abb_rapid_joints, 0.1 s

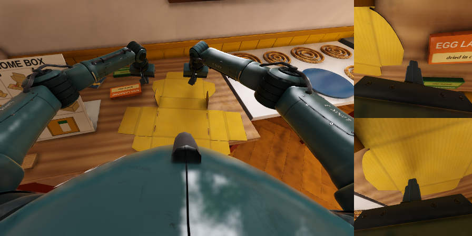R joints 77 4 -85 44 -115 67 -136, 665 -54 40, 34 1 -94, 1 100 1, 0. L joints 73 22 -80 55 62 -69 35, 666 199 33, 34 5 -94, -1 100 5, 0. Torso joints 373. Base. Head 3 55. Camera 102 4 490, 58 3 -82, 5 -100 0
T_ROB_R: MoveAbsJ [76.5,4.1,-85.4,43.7,-115.2,67.3,-136.0], vmax, fine, tool0;
T_ROB_R: g_MoveTo 0.0;
T_ROB_L: MoveAbsJ [73.1,22.4,-80.0,54.7,61.5,-68.9,35.4], vmax, fine, tool0;
T_ROB_L: g_MoveTo 0.0;
Set_torso [372.6];
Set_base [0.0,0.0,0.0];
Set_head [2.9,54.6];

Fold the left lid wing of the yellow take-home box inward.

T_ROB_R: MoveAbsJ [74.6,0.6,-86.6,37.8,-116.9,63.1,-136.6], vmax, fine, tool0;
T_ROB_L: MoveAbsJ [71.6,20.7,-80.6,52.0,59.1,-65.7,35.9], vmax, fine, tool0;
T_ROB_L: g_MoveTo 0.4;
